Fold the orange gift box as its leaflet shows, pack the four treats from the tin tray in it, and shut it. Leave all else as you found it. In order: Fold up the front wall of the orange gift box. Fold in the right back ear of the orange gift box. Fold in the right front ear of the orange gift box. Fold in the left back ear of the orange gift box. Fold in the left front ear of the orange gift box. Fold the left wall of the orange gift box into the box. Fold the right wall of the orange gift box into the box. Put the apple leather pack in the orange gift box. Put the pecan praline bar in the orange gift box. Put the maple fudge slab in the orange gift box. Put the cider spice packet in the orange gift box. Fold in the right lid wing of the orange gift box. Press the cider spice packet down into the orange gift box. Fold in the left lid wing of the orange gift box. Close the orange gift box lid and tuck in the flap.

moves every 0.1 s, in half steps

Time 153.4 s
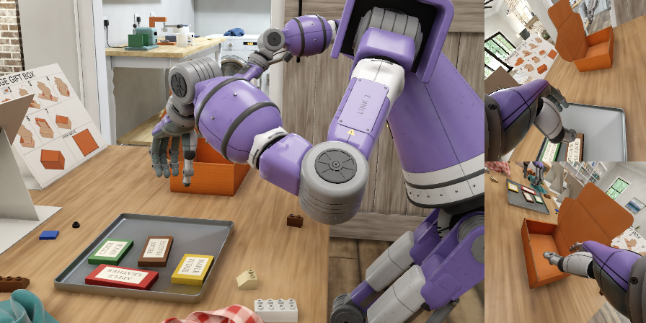C516 R500575640500600500417500444047t574573595i525635606m504635617r484625614e590516668 L468578506500600500552501415047t515485624i521423626m504422625r488422621e529559441

Rt486541471i502511490m500523485r498525485
Rt488518487i501503496m500510491r499510491
Rt490506499i501505495r499507493
Rt494503500m500505495 Li500499500
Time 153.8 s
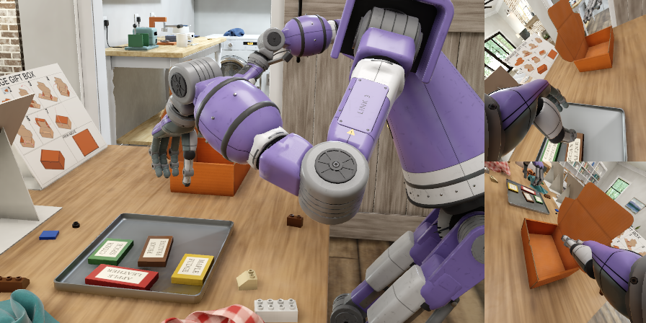C516 R500575640500600500417500444030t559602575i527643598m504651604r483643599e590516668 L468578506500600500552501415047t515485624i522423626m504422625r488422621e529559441

Rt495502500i500502497 Lt500506501i500491499m500496500r500499500
Lt499523500i500473496m500482499r500490500
Rt501500500 Lt500539492i500460489m500469495r500477498
Rt501500500 Lt500541484i499463486m500456485r500459489
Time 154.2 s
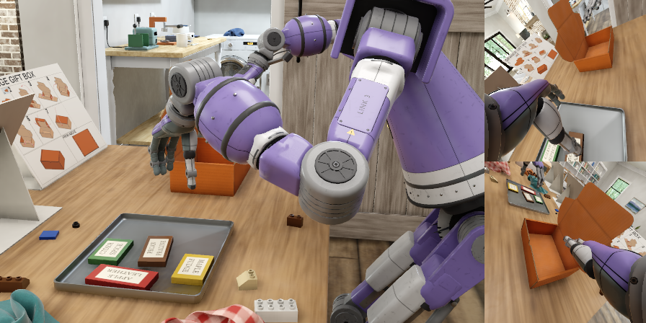C516 R500575640500600500417500444030t556604575i527643597m504653602r482645597e590516668 L468578506500600500552501415096t515515622i522389619m504398622r487405621e529559441

Lt500530482i499475486r500461485
Rt501500500 Lt500514489i500487491m500483491r500474487
Rt501500500 Li500494495m500492494r500488492
Lt501501498m500496497r500495496
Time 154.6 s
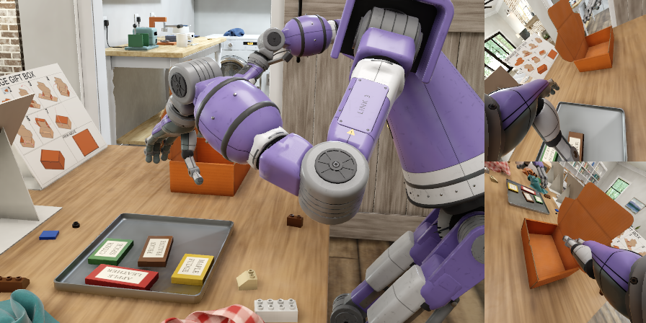C516 R500575640500600500417500444030t557603574i527643596m504653602r482645597e590516668 L468578506500600500552501415096t515536607i521371607m504371609r487371606e529559441

hold
Rt498501500 Lt500501499
hold
R498498500502498500500
R498496498t501500500
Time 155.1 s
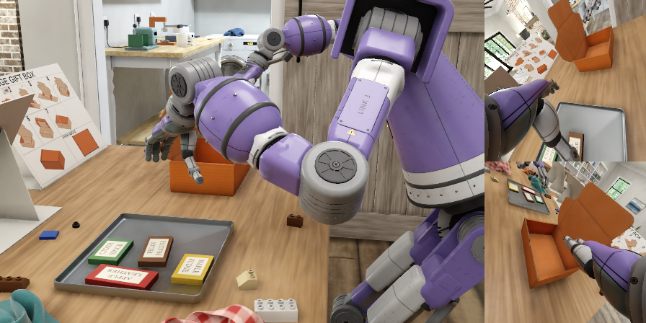C516 R499575640500600501418501443029t556604574i527643596m504653602r482645597e590516669 L468578506500600500552501415096t515537606i521371607m504370608r487369604e529559441

R498494498504496500500
R498494498504494500500
R496494496504494500500t499500500
R493494495506494499500t498501500
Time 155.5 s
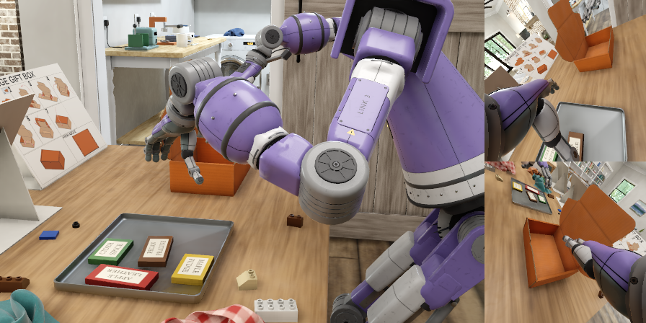C516 R499574639500600504420502440030t557603574i527643596m504653602r482645597e588515669 L468578506500600500552501415096t515537606i521371607m503370608r487369604e529559441

R493494493506494499500t498501500
R493494491506492499500t500501500
R492494487504490500500t499500500
R492492485504490500500t501499500e482494500
